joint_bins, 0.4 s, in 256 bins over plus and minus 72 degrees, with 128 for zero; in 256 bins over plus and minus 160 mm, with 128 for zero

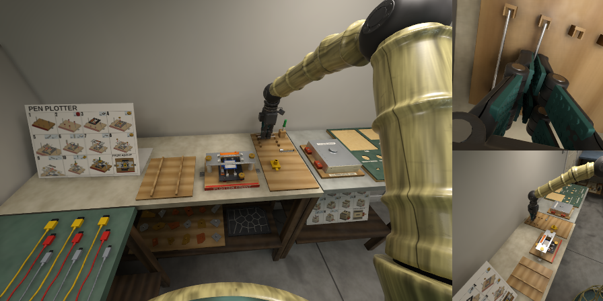R joints 128 13 13 79 -23 -53 101, 889 -254 35, 0 0 -100, -100 -2 0, 2. Torso joints 530. Base. Head -3 39. Camera 137 -5 550, 78 -4 -63, -5 -100 0

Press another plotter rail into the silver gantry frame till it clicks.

141 124 130 144 130 130 136 0 127 128 128 128 128 128
